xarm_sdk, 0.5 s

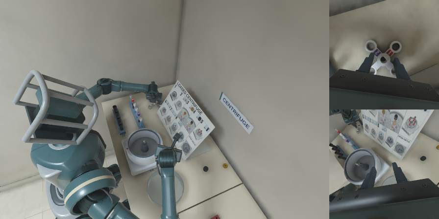R 420 -175 246, 42 49 -76, 70 -71 -7, 46. L 630 320 32, 26 29 -92, 75 -66 0, 54. Base. Camera 130 -538 1050, 38 55 -75, 84 -53 3
right.set_servo_cartesian([419.6, -174.8, 246.4, -175.1, -40.1, 41.7])
right.set_gripper_position(354)
left.set_servo_cartesian([629.9, 320.0, 31.9, 179.9, -22.7, 48.8])
left.set_gripper_position(419)
base.move(0.0, 0.0, 0.0)

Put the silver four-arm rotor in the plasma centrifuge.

right.set_servo_cartesian([419.5, -174.5, 246.6, -175.1, -40.1, 41.7])
left.set_servo_cartesian([630.1, 320.0, 27.2, 179.9, -22.8, 48.8])
left.set_gripper_position(110)
base.move(-0.3, 0.2, 0.0)
